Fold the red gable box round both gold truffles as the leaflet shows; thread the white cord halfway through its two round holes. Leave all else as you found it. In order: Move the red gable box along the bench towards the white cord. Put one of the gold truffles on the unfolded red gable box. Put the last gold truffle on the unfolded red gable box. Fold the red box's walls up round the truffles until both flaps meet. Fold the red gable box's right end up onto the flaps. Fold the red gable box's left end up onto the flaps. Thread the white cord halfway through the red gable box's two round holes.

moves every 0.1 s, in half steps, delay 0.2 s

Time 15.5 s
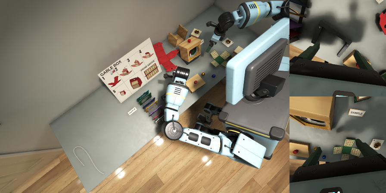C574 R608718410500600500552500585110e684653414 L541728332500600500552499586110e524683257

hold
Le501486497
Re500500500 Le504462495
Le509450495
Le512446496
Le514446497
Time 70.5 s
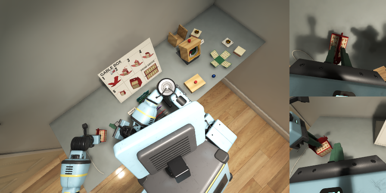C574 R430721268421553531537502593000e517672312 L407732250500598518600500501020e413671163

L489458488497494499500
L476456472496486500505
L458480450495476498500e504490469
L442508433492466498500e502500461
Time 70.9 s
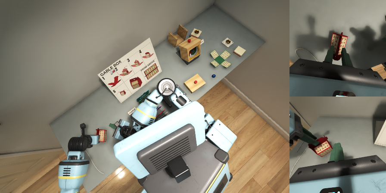C574 R430721268421553531537502593000e517672312 L406726249500598518600499503024e414669162

L431526421489460497500e500510457
L427532418489458497500
L429536418489458497500
L430540415489458497500
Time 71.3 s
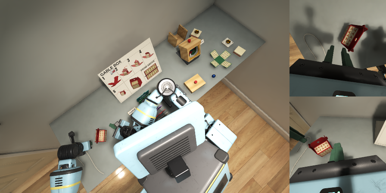C574 R430721268421553531537502593000e517672312 L394726236498599511596499526025e414668154

L434542422491460496500e499520473
L440542430491462496500e501512481
L457532448495472498500
L474520468496482500500
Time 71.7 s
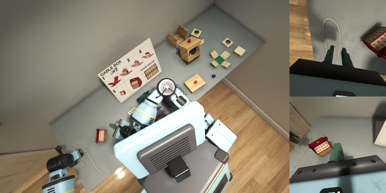C574 R430721268421553531537502593000e517673312 L379735218499600504583499555025e414674147

L487510484
L496504497
L500500500500500500500
hold
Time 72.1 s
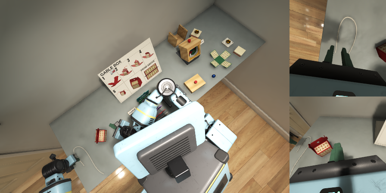C574 R430721268421553531537502593000e517672312 L372740210500600500574500567025e414676145

hold
hold
L501518497500494500500
L501538493500488500497
L502550490500486500500
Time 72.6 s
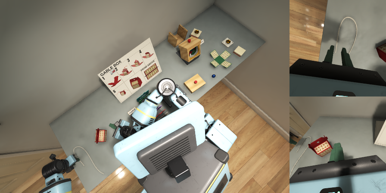C574 R430721268421553531537502593000e517672312 L372740210500600500573500568025e414676145

L502552492500486500500
L502546495500490500500
L501534497
L500516500
